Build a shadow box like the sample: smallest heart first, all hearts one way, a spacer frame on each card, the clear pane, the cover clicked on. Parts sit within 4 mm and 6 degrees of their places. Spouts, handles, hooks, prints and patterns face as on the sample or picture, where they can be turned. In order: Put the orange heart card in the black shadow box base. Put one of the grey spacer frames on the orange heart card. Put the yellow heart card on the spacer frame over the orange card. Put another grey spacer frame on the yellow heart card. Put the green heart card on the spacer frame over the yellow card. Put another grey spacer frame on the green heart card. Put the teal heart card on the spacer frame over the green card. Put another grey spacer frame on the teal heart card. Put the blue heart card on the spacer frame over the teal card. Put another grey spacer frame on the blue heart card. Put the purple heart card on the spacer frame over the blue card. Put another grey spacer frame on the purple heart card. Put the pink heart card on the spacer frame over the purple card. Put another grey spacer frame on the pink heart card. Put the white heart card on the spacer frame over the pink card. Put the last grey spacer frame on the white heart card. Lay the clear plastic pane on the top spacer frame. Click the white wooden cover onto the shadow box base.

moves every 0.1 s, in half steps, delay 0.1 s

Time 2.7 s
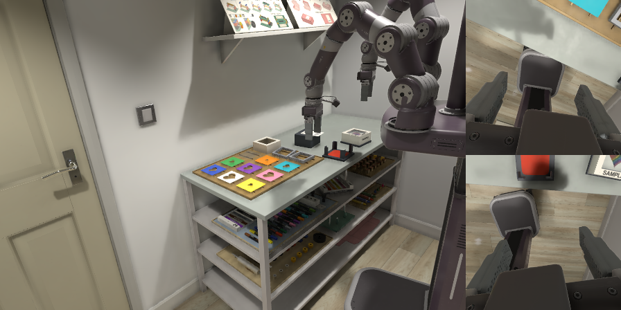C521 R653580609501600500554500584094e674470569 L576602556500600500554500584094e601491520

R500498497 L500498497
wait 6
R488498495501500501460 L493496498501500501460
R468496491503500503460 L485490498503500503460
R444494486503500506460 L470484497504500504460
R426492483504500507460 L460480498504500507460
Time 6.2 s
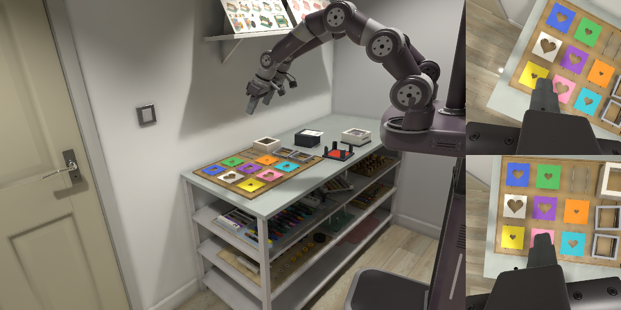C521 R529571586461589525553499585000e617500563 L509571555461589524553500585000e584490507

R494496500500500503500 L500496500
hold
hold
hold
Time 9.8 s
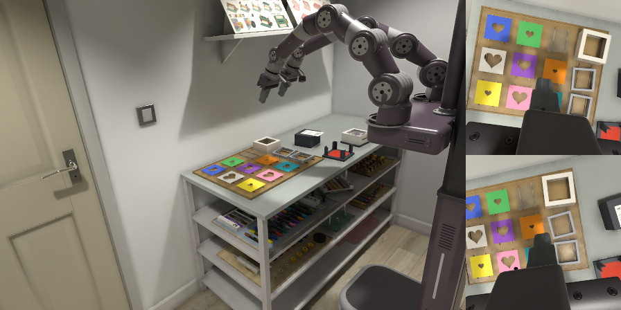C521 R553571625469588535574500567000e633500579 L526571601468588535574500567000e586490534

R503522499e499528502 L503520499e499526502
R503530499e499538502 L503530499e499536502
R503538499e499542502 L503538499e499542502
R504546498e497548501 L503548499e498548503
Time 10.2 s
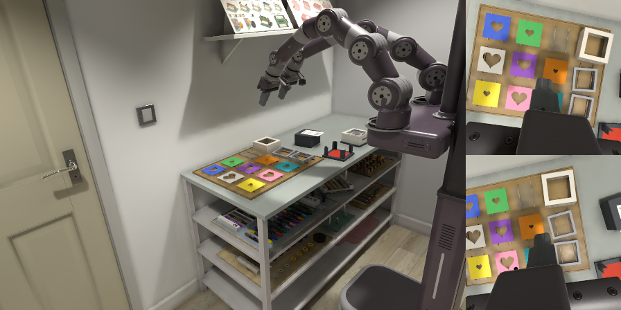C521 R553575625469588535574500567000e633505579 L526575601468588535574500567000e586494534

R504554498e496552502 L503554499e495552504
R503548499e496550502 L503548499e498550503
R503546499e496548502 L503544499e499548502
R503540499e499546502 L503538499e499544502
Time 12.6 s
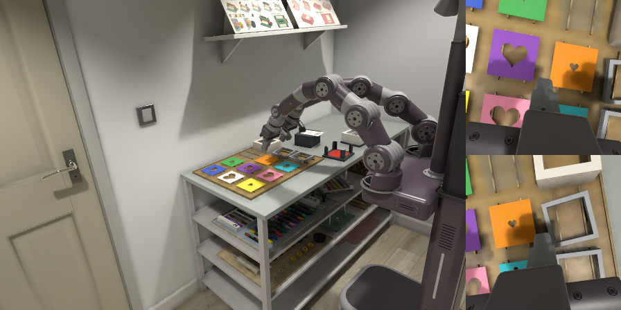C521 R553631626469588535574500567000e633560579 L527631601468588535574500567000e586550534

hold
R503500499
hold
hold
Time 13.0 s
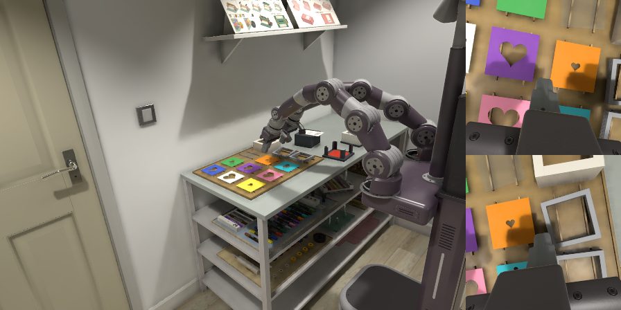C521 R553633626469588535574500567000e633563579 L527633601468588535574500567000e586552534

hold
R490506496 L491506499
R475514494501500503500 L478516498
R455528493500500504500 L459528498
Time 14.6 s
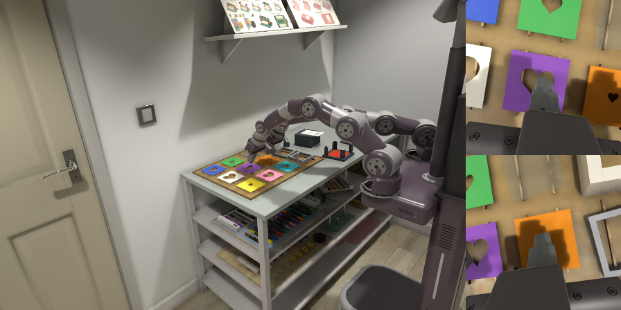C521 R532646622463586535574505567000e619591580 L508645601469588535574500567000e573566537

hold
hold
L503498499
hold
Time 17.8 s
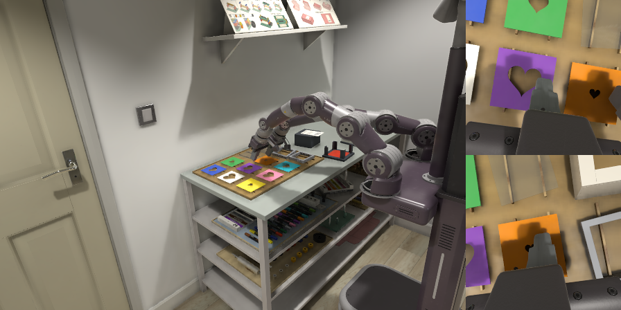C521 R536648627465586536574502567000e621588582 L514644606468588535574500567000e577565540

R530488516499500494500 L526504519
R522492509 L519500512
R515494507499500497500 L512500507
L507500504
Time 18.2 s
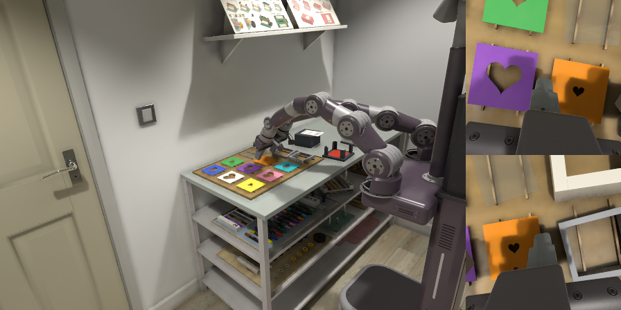C521 R541647631468588535574500567000e623584584 L519645610468588535574500567000e579566542

hold
L503498499
R504498498
hold
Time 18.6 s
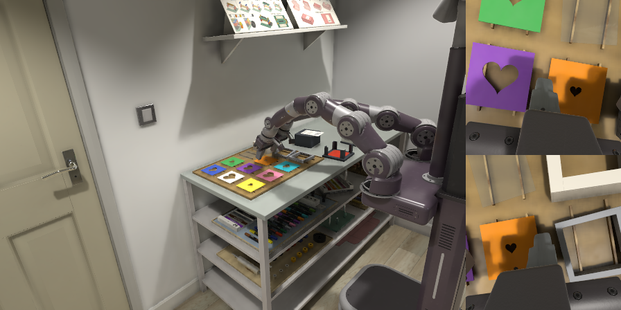C521 R541646631468588535574500567000e623584584 L519646610468588535574500567000e579566542

hold
hold
hold
hold
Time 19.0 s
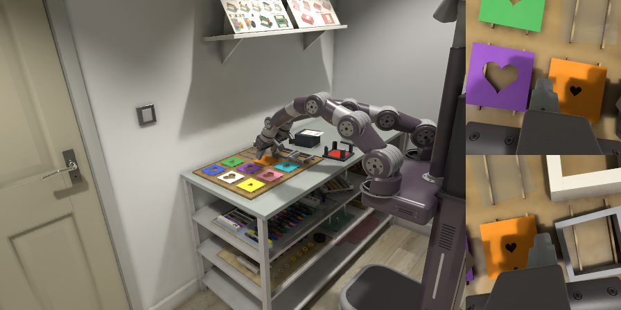C521 R541646631468588535574500567000e623584584 L519646610468588535574500567000e579566542

hold
hold
R503500499
R501510503 L496508502
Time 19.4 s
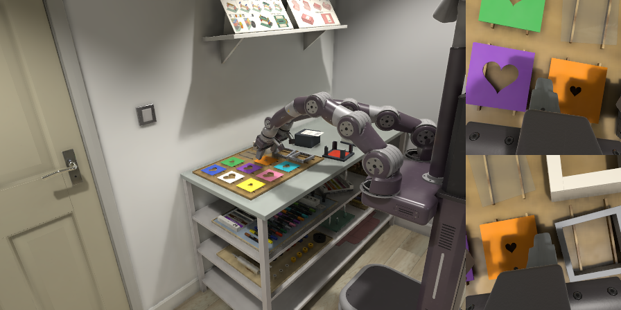C521 R541646631468588535574500567000e623584584 L519646610468588535574500567000e579566542

R500520504 L492518505
R501530506 L492526505500498500500
R501530503 L496526502
R503524499 L501522498
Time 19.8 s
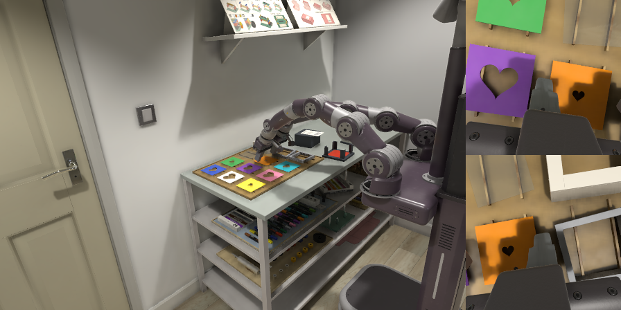C521 R541651632468588535574500567000e622588585 L518650611468588534574500568000e577570544

R504516498 L501512498502500501500
R502506497 L504504500
R499500494 L506500502
R499498494 L507498504
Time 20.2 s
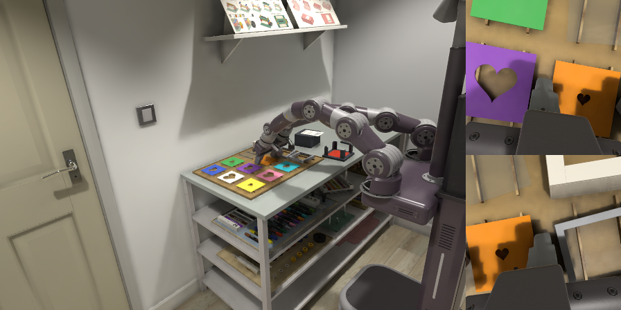C521 R541654632468588535574500567000e621589585 L518653611468588535574500568000e577571544

R499498494 L507498504
hold
R501498498
R503498499500500500500
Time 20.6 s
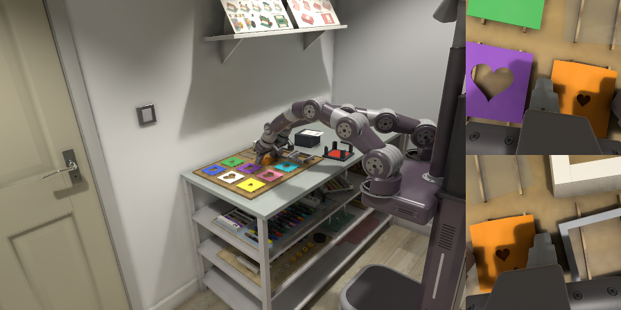C521 R540655631468588535574500567000e621590584 L518653612468588535574500568000e577571545

hold
hold
hold
hold
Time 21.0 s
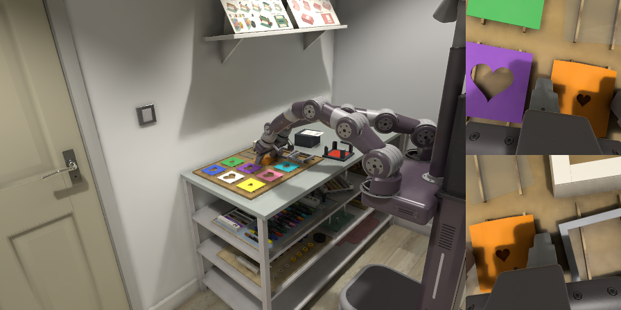C521 R540655631469588535574500567000e621591584 L518653612468588535574500568000e577571545

R503482499 L503484499
R504468498 L504468500
R508456495 L508456498
R515460495 L514456497
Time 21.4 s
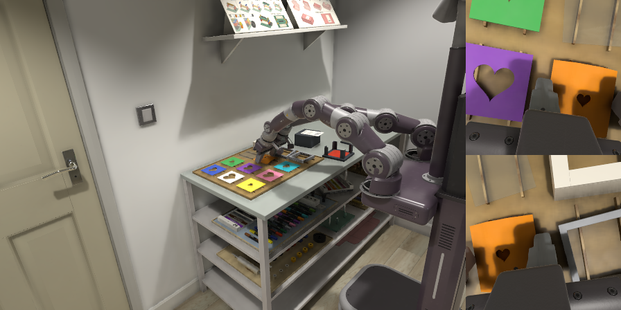C521 R540651631469588535574500567000e622587584 L518649612468588535574500568000e579568544

R525468494 L526470493
R536482492 L538482493
R547490489498498499500 L549490490498498499500
R552492488 L555492487
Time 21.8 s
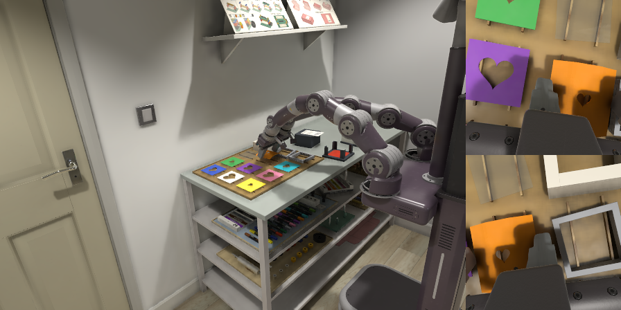C521 R544646630468588535574500567000e625579583 L523644611468588535574500568000e581564542

R558492487 L561492486
R565490484 L565492484
R570490483499498497500 L572490484499498497500
R574490483 L576490481
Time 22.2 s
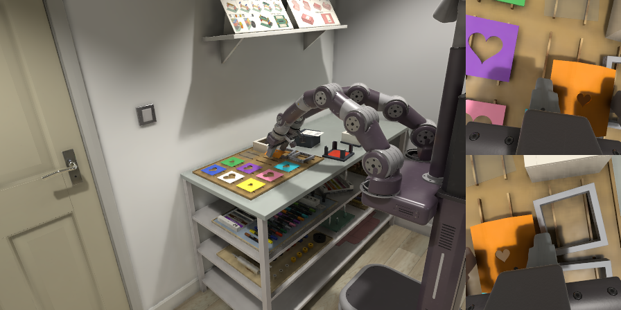C521 R556644627468588534573500568000e632565581 L534643608468588534573500568000e588557540

R579490484 L580490482
R583490481498498499500 L586490481498498499500
R587490479 L591490479
R588490480 L593488480
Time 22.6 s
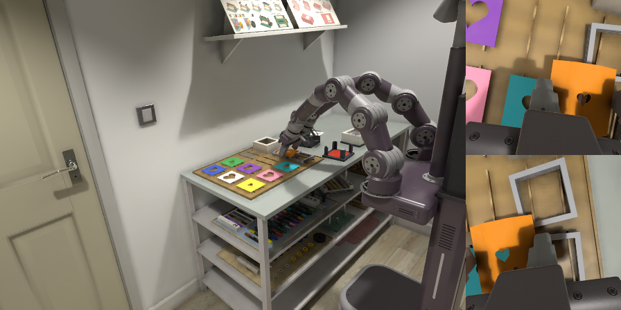C521 R572642624468589533572500569000e643554579 L550641605468589533572500570000e597550536

R591490479501498498500 L594488479501498498500
R591488479 L594490479
R591488479500498500500 L592490478500498500500
R588490480500498500500 L591490479500498500500
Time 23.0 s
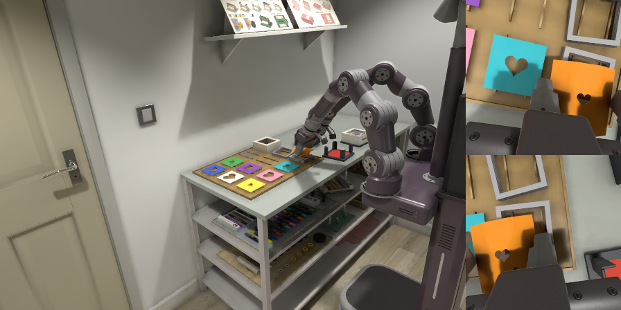C521 R590640620468589533571500571000e656545575 L569639600467589533571500571000e608545530

R583492481 L586490481
R576490481500498500500 L578492481500498500500
R559492485 L563494486
R544494490 L547496489
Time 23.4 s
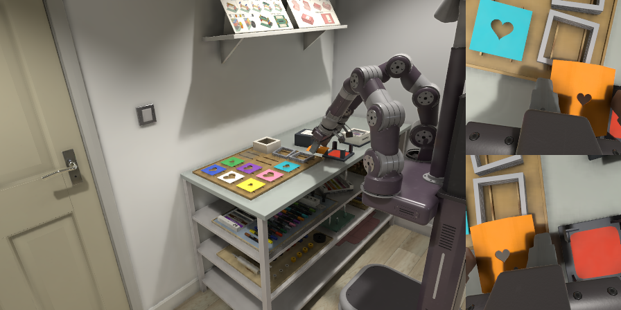C521 R607638616466588533570500572000e668538570 L587637597466588533570500572000e616542525

R528496494501500498500 L530496493
R518498495 L518496495
hold
hold
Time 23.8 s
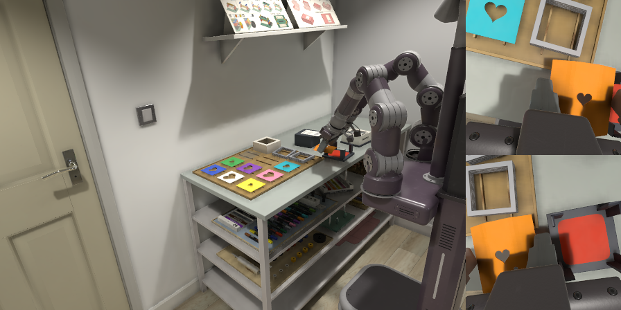C521 R614638614466588533569500572000e673537568 L594636595466588532569501572000e619542523

hold
hold
L503498499
R501498498
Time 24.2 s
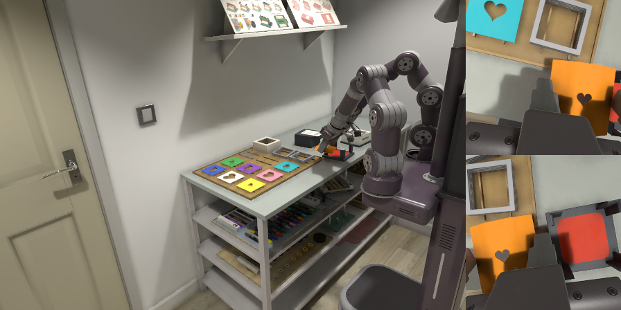C521 R614638614467588533569499572000e673537568 L594636595466588532570500572000e619542523

R510498506 L509498508
R520498517 L519498519
R532498532 L534500533
R543498544 L546500543
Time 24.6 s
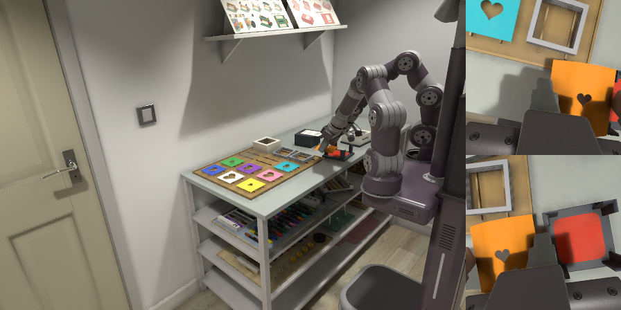C521 R616638616467588533569499572000e674536568 L596636597466588532569500572000e620542524

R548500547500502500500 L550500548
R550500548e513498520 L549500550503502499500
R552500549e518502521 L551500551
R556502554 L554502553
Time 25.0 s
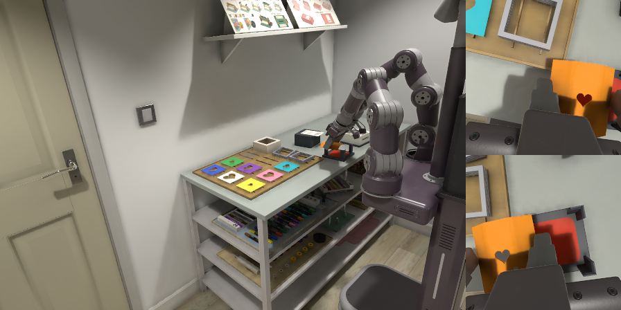C521 R625638625467588533570500571000e676535572 L605637607466588532570500572000e623545532

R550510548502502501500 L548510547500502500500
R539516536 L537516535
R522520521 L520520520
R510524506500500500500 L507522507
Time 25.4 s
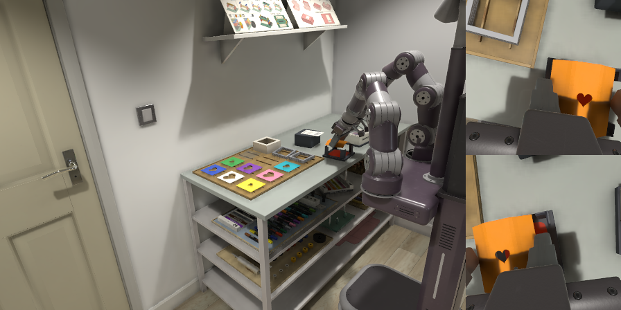C521 R635640635467588533571500571000e679538576 L615639616466588532570501571000e628551540

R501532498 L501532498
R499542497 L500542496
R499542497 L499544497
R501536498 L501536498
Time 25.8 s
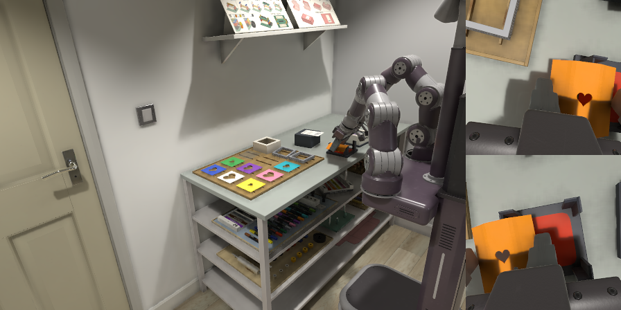C521 R636647636467588533571500571000e678543579 L616646617466588533570501571000e629555543

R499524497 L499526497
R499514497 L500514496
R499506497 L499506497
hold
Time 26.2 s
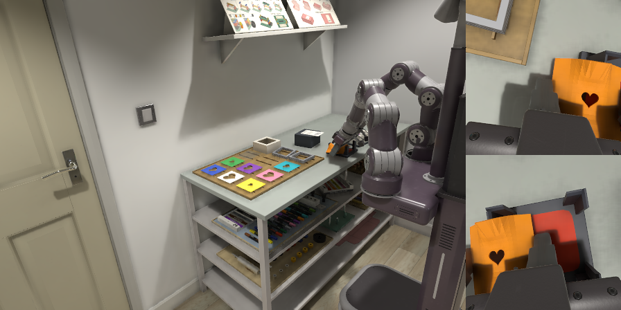C521 R636653636467588533571500571000e678548580 L616652618466588533570500571000e629558545

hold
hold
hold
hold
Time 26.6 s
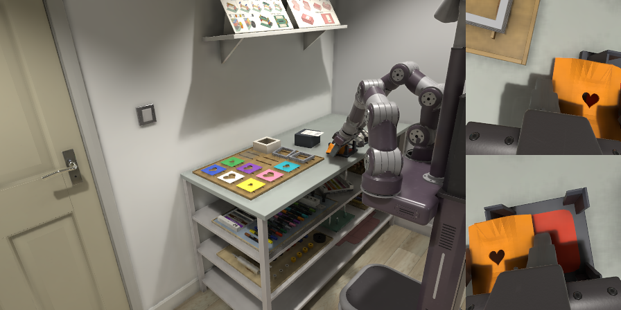C521 R636654636467588533571500571000e678548580 L616652618466588533570500571000e629558545

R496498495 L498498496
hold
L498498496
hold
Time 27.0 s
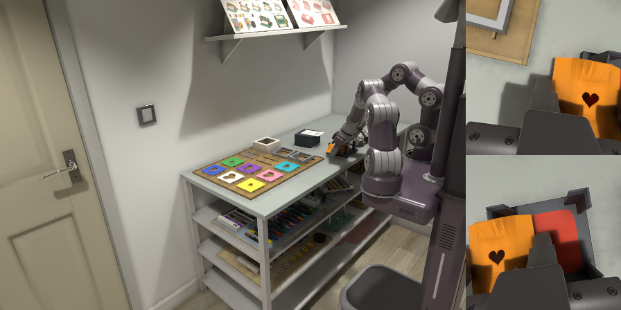C521 R636654636467588533571500571000e677548579 L616652617466588533570500571000e629558545

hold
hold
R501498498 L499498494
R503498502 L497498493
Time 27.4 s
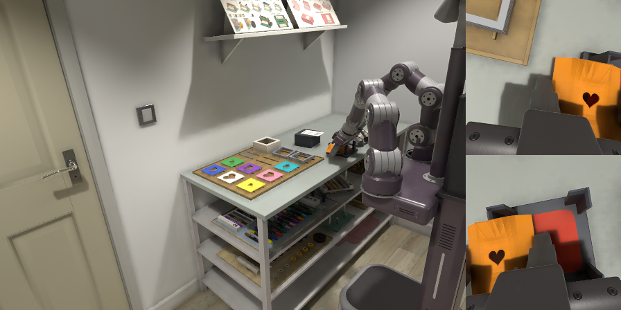C521 R636654636467588533571500571000e678548580 L616652617466588533570500571000e629558545

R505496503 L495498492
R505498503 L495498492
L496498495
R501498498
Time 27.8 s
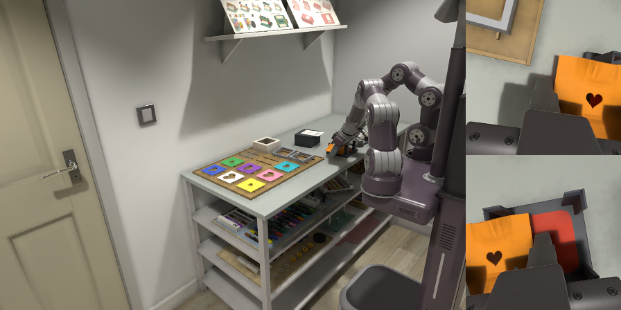C521 R637654637467588533571500571000e678548580 L615652616466588533570500571000e628557544

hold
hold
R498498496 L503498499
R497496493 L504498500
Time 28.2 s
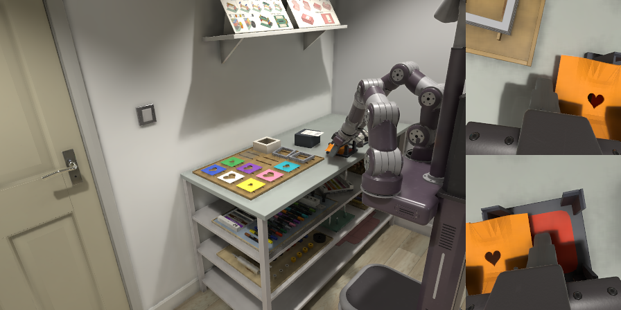C521 R637654637467588533571500571000e678549580 L615652616466588533570500571000e628557544

R497492493 L503492499
R498486496 L501484498
R499482497 L499478497
R499480497 L499478497
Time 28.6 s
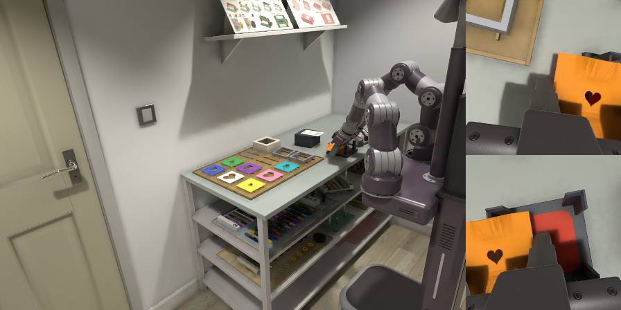C521 R636652637467588533571500571000e678547579 L615651617466588533570500571000e628557544

R502480497 L499476497
R501480498 L499476497
R499480497 L501476498
R499482497 L501478498
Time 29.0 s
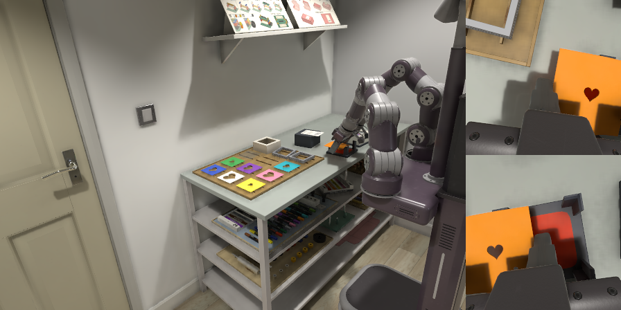C521 R636648637467588533571500571000e678543579 L615646617466588533570500571000e628554542

R499484497 L499480497
R499486497 L499484497
R499490497 L499490497
hold
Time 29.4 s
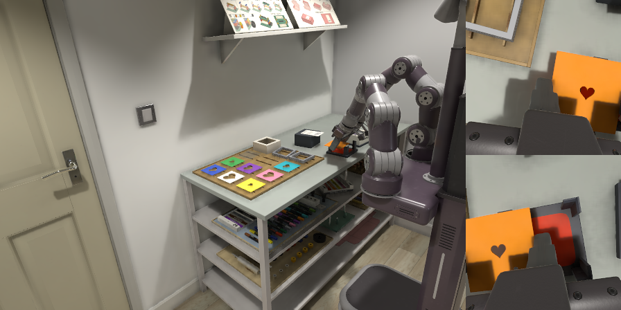C521 R636645637467588533571500571000e679542578 L615643617466588533570500571000e628553541

hold
hold
hold
hold
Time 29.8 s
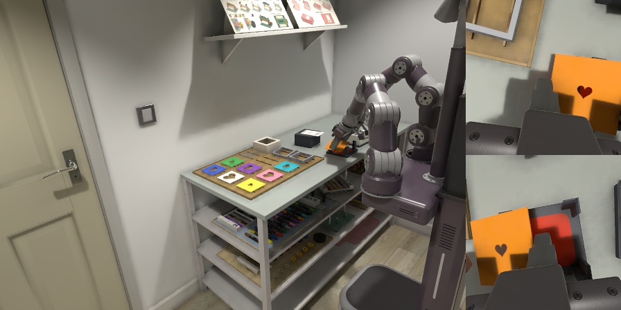C521 R636645637467588533571500571000e679542578 L615642617466588533570500571000e628552541

R499500497 L498496496
R499502497 L496494495
R501504498 L496494495
R501506498
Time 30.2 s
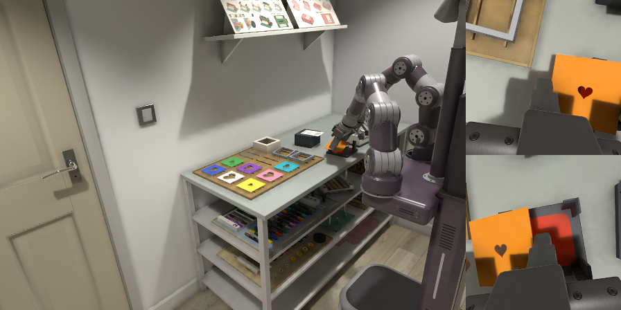C521 R636646637467588533571500571000e678542578 L615642616466588533570500571000e628552540

R500508500
R499508497
R499504497
hold
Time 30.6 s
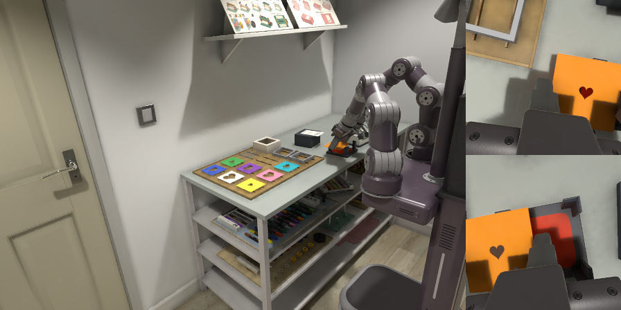C521 R636648637467588533571500571000e678544579 L614642616466588533570500571000e628552540

hold
hold
hold
L499496502
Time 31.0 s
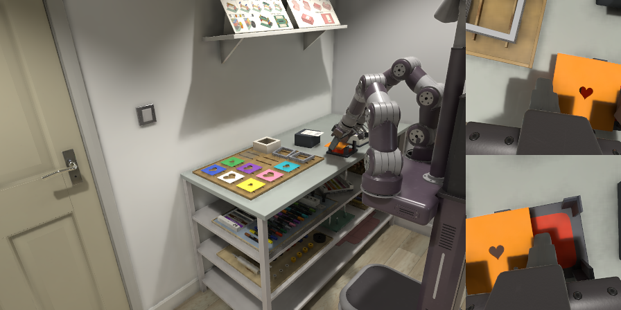C521 R636648637467588533571500571000e678544579 L614642616466588533570500571000e628552540

L497496505
L494498506
L495498504
L500498504
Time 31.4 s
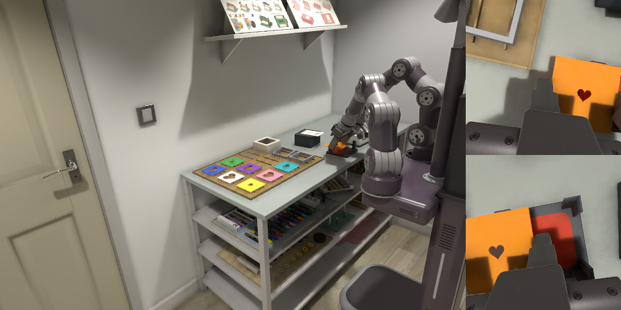C521 R636648637467588533571500571000e678544579 L614642618466588533570500571000e627552541

L504498505
L505498503
L507498504
R503496499 L507496504
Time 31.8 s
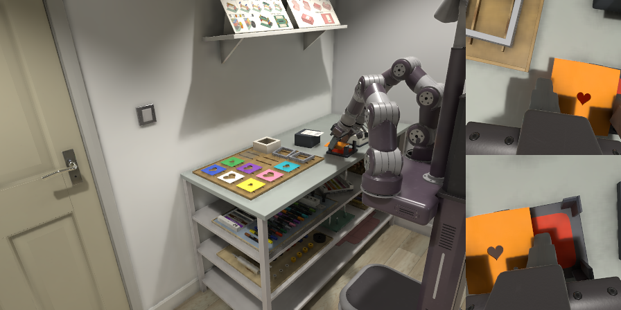C521 R636648637467588533571500571000e678544579 L614642619466588533570500571000e628553542

R506492502 L507492504
R507490504 L508490505
R507490504 L508490505
R507492504 L508492505
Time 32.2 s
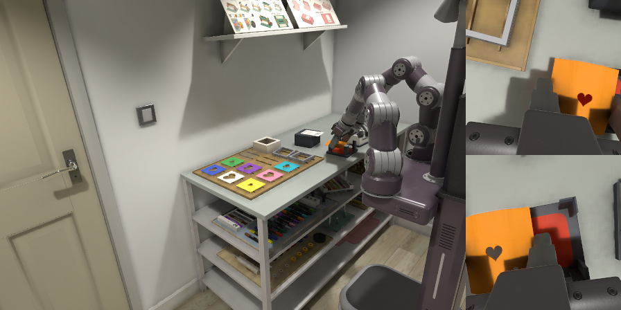C521 R638647638467588533571500571000e679543579 L616641620466588533570500571000e628553543

R505492503 L507492504
R503494502
hold
hold
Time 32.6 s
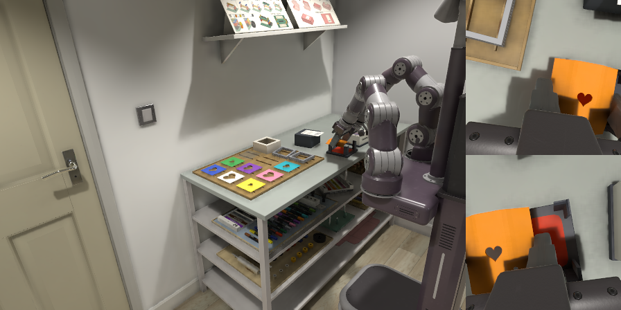C521 R639646639467588533571500571000e679543579 L617640621466588533570501571000e629554543

hold
hold
hold
hold
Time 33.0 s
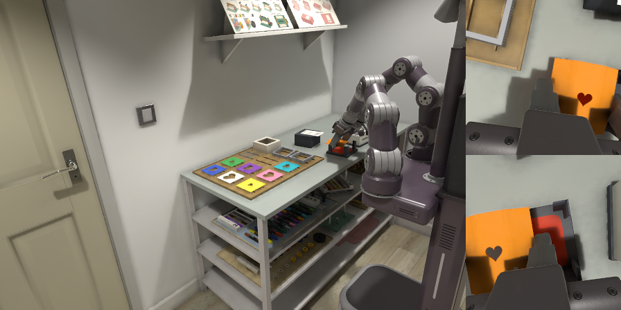C521 R639646639467588533571500571000e679543579 L617640621466588533570500571000e629554543

R507494504 L508496505
R516492512 L518494513
R525492520 L527492522
R530496524 L530494524
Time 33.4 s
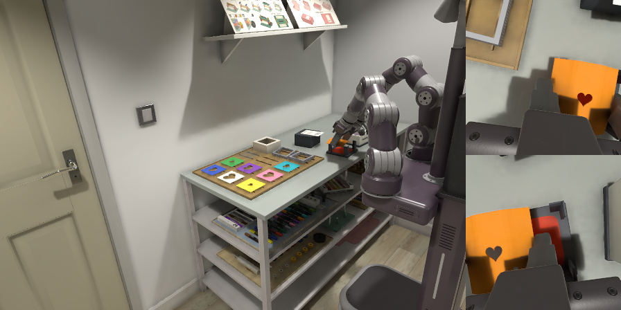C521 R641645641467588533571500571000e681543580 L619639623466588533570500571000e630555545

R527500524 L528500523
R522506518 L523506519
R512512510 L514514509
R504518500 L506518502
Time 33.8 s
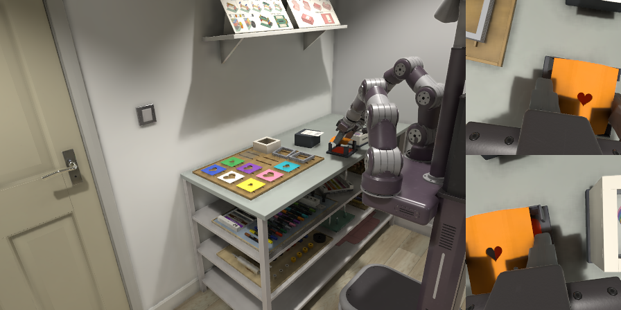C521 R646646646467588533571500571000e682544582 L624640628466588532570501571000e633558548

R499520497 L501520498
R499518497 L499520497
R501514498 L499520497
R499512497 L499520497
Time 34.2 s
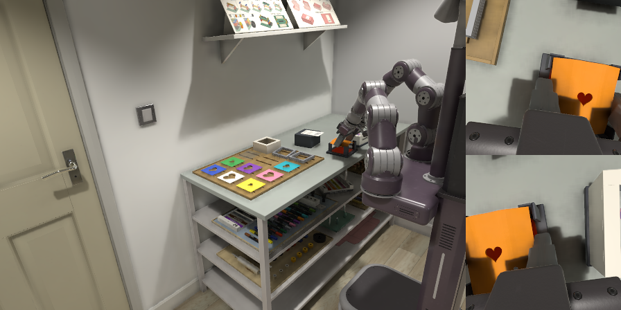C521 R646650646467588533571500571000e682547584 L625644628466588533570500571000e633560549

R499510497 L499520497
R499508497 L499520497
R499506497 L501520498
R499504497 L501518498
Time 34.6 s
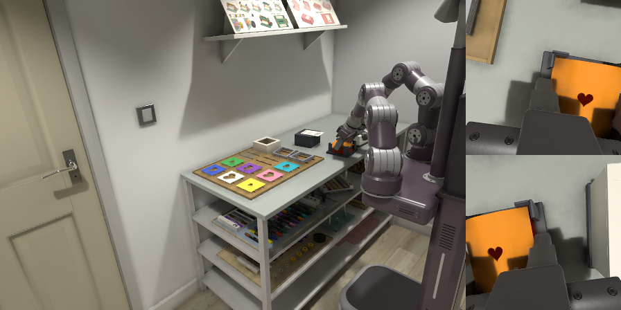C521 R646652646467588533571500571000e681549584 L624648628466588533570500571000e633562551

R499502497 L501514498
L499508497
R499500497
hold
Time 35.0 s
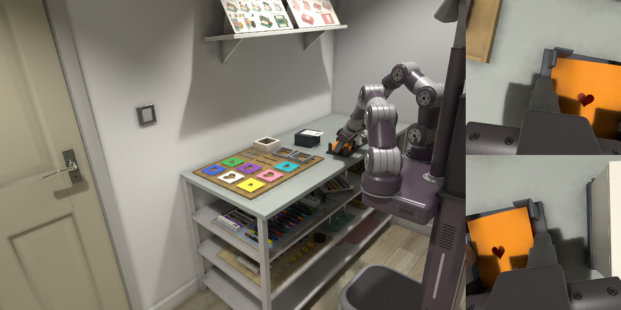C521 R646653646467588533571500571000e681549584 L624652628466588533570501571000e634564552

L501498498
hold
hold
R501498498
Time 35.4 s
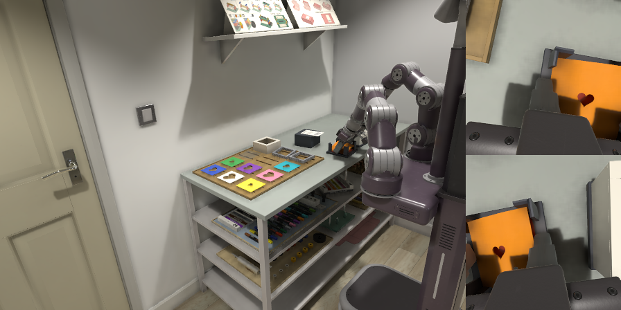C521 R646653646467589533571500571000e681550585 L624652628466588533570500571000e634564552

R503498499 L498498496
R503498502
R503498502 L499498494
R505498503 L497498493
